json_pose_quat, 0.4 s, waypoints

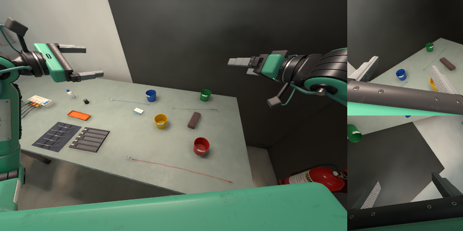R 509 -280 1320, 86 39 -34, -23 87 43, 110. L 579 258 1328, 69 -66 -28, -71 -56 -43, 110. Base. Camera 133 -7 1512, 66 -5 -75, -8 -100 0
{"right": {"position": [0.509, -0.280, 1.320], "rotation": [0.519, 0.016, 0.817, 0.251], "gripper": 0.110}, "left": {"position": [0.579, 0.258, 1.328], "rotation": [0.090, 0.654, -0.460, 0.594], "gripper": 0.110}, "base": [0.000, 0.000, 0.000]}

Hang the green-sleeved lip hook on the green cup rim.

{"right": {"position": [0.509, -0.280, 1.321], "rotation": [0.520, 0.016, 0.816, 0.251]}, "left": {"position": [0.579, 0.259, 1.329], "rotation": [0.090, 0.653, -0.460, 0.595]}, "base": [0.000, 0.000, -0.022]}
